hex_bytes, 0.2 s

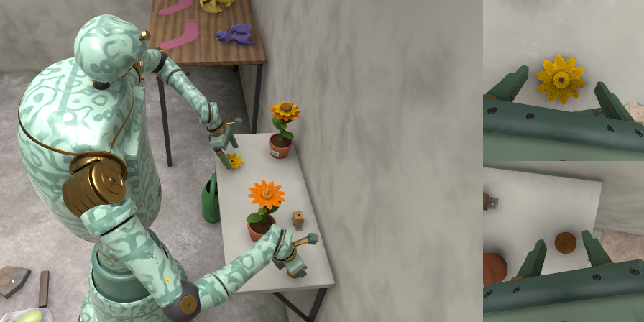R 216 1083 637, 39 90 21, 48 0 -88, 58. L 14 1090 1103, 43 90 -9, -20 0 -98, 106. Base. Camera 1131, 3 71 70, 100 -5 0

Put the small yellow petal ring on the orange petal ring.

8008008008008008007887D97FD8538008008000F5800800800
